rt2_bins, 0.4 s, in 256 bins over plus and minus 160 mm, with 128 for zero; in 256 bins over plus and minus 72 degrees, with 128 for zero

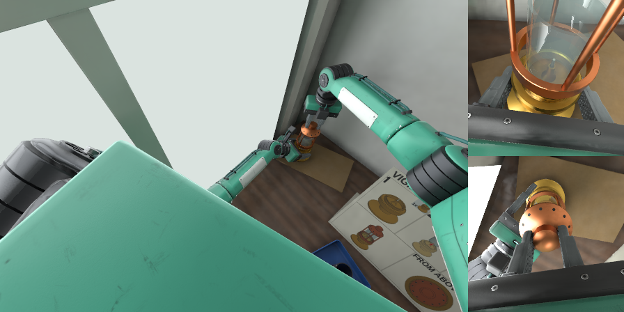R 713 55 200, 0 0 -100, 36 -93 0, 31. L 713 55 46, 73 -48 -49, -55 -83 0, 76. Base. Camera 117 37 792, 45 29 -84, 53 -85 0

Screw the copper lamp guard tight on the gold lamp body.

0 128 127 126 128 128 128 253 128 128 128 128 128 128 100 128 128 128
